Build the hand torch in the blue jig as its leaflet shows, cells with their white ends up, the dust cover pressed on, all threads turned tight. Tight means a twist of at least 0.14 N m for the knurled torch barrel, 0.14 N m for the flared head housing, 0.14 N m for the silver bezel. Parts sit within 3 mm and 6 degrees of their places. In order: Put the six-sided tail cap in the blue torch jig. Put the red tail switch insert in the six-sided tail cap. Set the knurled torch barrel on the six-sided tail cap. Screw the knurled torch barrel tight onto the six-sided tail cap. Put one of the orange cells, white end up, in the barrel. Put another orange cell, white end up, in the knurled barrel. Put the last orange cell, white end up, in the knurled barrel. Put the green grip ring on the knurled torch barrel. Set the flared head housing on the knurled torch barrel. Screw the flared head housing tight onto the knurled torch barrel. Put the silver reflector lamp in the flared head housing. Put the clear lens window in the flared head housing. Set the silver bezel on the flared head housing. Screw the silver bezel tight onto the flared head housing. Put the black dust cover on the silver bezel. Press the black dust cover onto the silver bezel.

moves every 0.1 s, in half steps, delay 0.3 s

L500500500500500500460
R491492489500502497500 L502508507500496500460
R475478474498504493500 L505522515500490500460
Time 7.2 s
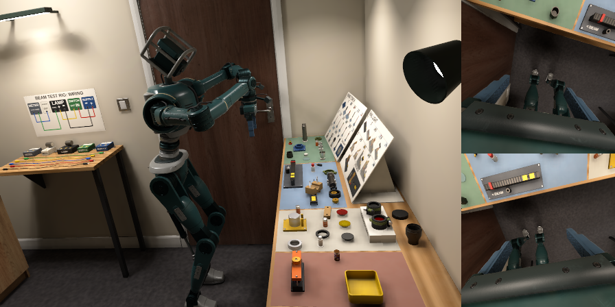C519 R505613631499600500485500401110e457576576 L505615719500600500485500401110e486561792

R460466458498506487500 L511546525502480501460
R450458447496508483500 L515572531500472500465
R447454442496508483500 L515590531500468500500
R446452443496508483500 L512598529500466500500
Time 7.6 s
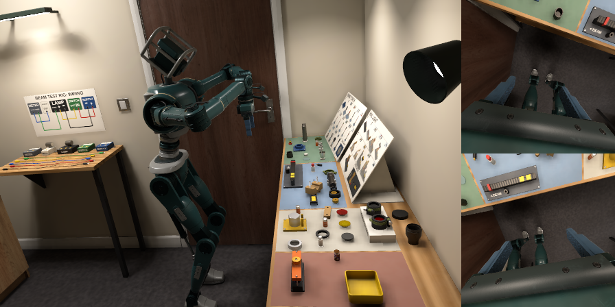C519 R501610627503600500483500401110e453575574 L506618721500600500491500400084e486562794

R444452442496508483500 L511600525500466500500e497536510
R444452442496508483500 L509600521500466500500
R454458456496508486500 L507590516498468499500
R466468469495506490500 L504576511498474499500
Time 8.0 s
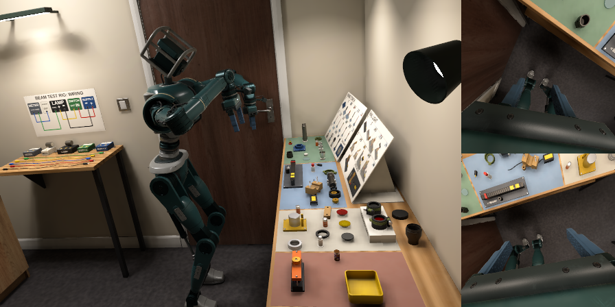C519 R490600614517599496477500403110e437573565 L509638727500600500515500401053e484571798

R481480482497504495500 L502550507500484500500
hold
L502504504
hold
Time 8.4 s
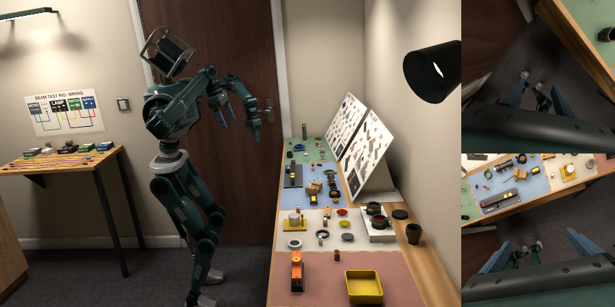C519 R480592604526596493472500404110e421572560 L510656730500600500536500407053e485579798

R502498504
hold
hold
R504498508
R505496510
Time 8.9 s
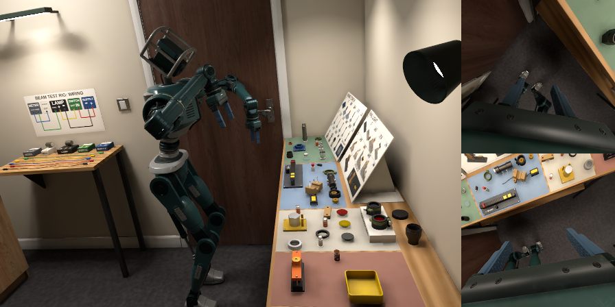C519 R480592604526596493472500404110e420572560 L510657730500600500537500407053e485580798

hold
hold
hold
B504498501
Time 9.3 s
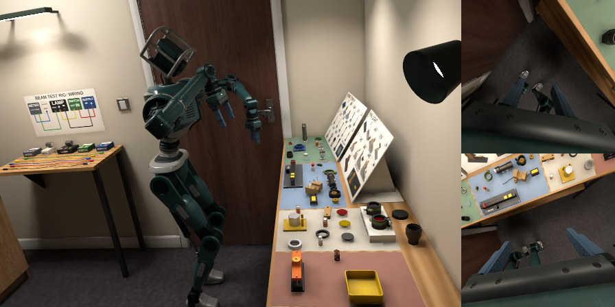C519 R480591604526596493472500404110e421572560 L510657730500600500537500407053e485580798

B512493504
B523488508
B533482511
L504500495500500500500 B542477514
R500502497 L501498496 B549473516
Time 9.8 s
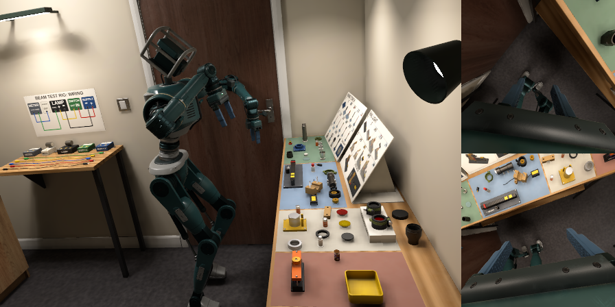C519 R482591604527596492472500404110e423572559 L511657730500600500538500407053e486580797

L501500498 B554471518
B556470519
B556471519
B554472518
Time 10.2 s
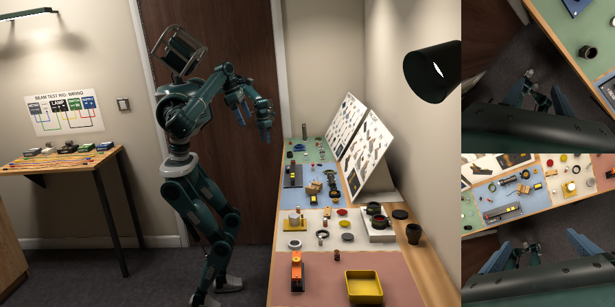C519 R502591596527596493476500403110e445572548 L526657722500600500541500409053e498580788

B549474516
B543477514
B535481512
B525487509
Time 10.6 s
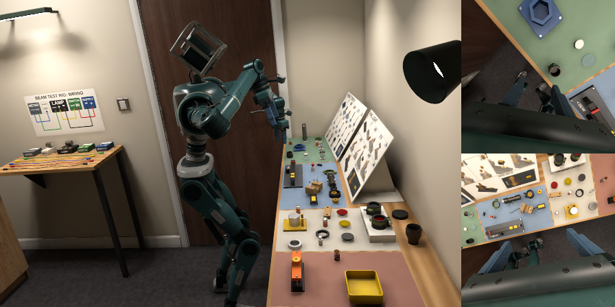C519 R530591585527596495482500402110e475572534 L547657713500600500546500411053e515580778

B514493505
hold
hold
hold
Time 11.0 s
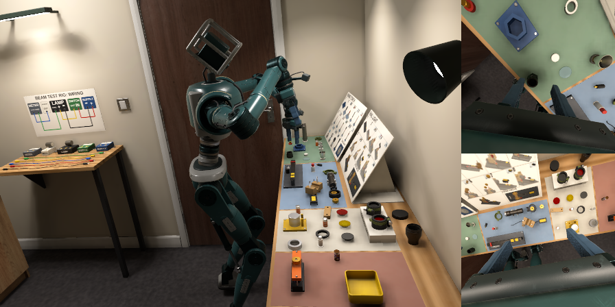C519 R549591579527596496485500401110e496572527 L561657707500600500550500413053e526580771

hold
hold
hold
hold
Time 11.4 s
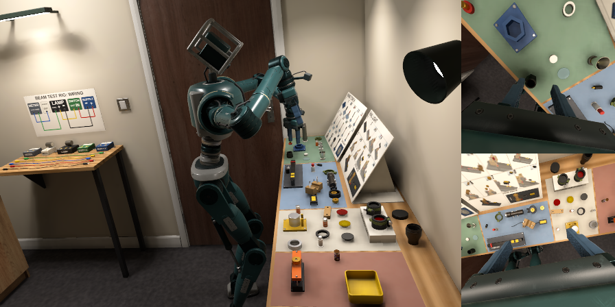C519 R550591579527596496486500401110e497572526 L561657707500600500550500413053e527580771

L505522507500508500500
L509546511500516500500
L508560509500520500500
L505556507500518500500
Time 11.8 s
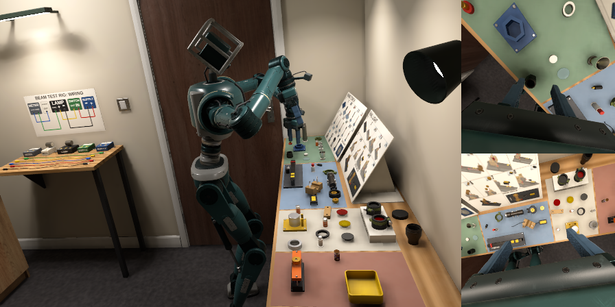C519 R550591579527596496486500401110e497572526 L561657707500600500549500413053e527580771

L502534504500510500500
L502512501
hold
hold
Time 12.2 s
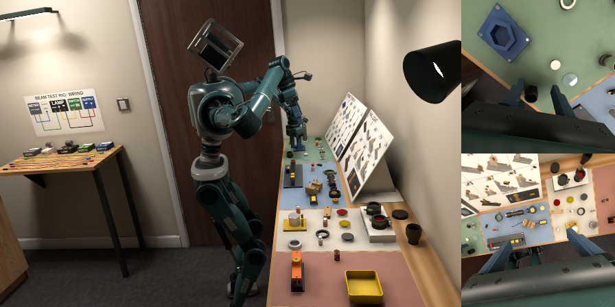C519 R550591579527596496486500401110e497572526 L563669709500600500537500407053e528585769

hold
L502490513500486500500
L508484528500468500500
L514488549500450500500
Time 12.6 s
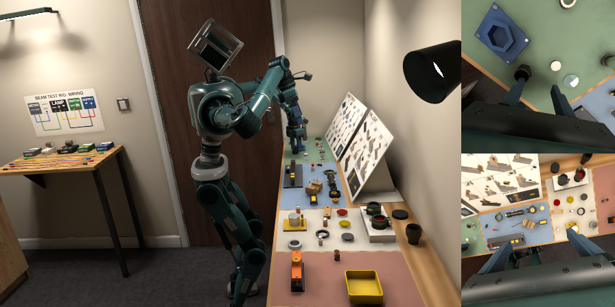C519 R550591579527596496486500401110e497572526 L563670709500600500537500407053e528586769

L517498564500440500500
L515510557500446500500
L510516537500462500500
L506510518500480500500
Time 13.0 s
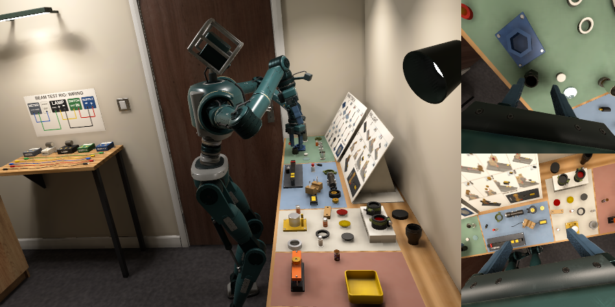C519 R550591579527596496486500401110e497572526 L565668717500600500562500421053e525585772

hold
L500500500
hold
L498502499
